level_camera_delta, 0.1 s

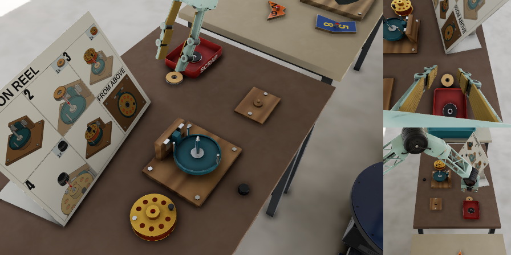R -50 660 824, -31 89 -34, -73 0 68, 66. Camera 760, 1 76 65, 100 -1 0

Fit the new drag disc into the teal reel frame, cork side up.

R494521513502490501500
